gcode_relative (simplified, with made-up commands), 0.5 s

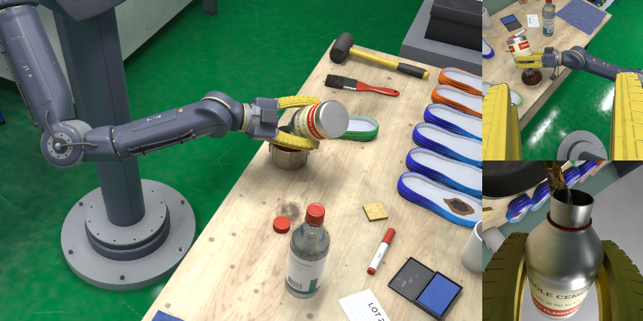R 739 48 148, 67 71 -21, -46 62 63, 77. L 453 108 465, 56 -58 -59, -58 -78 21, 110. Camera 1198 -819 983, -43 56 -70, 77 63 2

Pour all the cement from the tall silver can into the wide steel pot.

T1 G91 G1 X-9.9 Y6.5 Z2.0 A-6.4 B-6.5 C2.3 S67.5
